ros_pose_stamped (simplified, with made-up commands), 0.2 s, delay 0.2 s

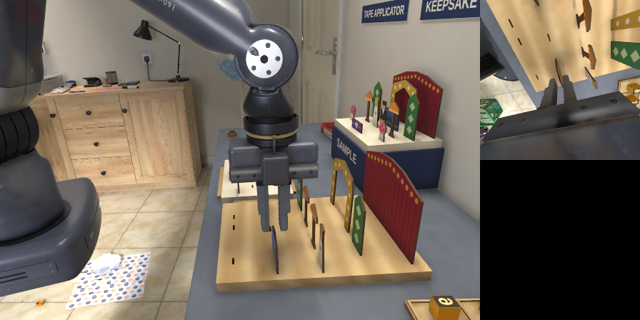R 456 -228 82, 0 -1 -100, 96 -28 0, 14. Base. Camera 312 -594 336, 25 89 -37, 95 -29 -7
pose: {position: {x: 0.4561, y: -0.2280, z: 0.0824}, orientation: {x: 0.801, y: 0.598, z: -0.004, w: 0.003}}
gripper: {position: 0.0142}
base: {forward: 0.0000, left: 0.0000, turn_left: 0.000}

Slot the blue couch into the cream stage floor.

pose: {position: {x: 0.4562, y: -0.2275, z: 0.0668}, orientation: {x: 0.801, y: 0.598, z: -0.007, w: 0.008}}
